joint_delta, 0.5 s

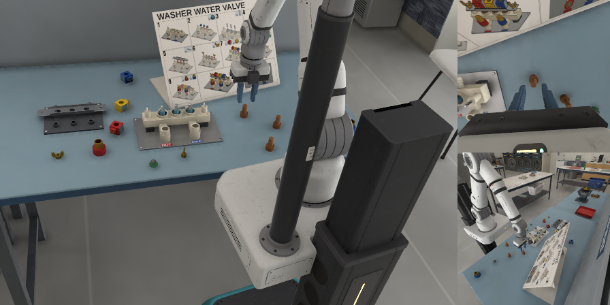R joints 3 25 126 0 29 4, 478 -20 72, 0 0 -100, -13 -99 0, 32. Torso joints 526. Base. Camera -607 564 893, 68 -34 -65, -38 -92 9

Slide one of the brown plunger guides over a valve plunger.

R500516502497481503500 B500500500
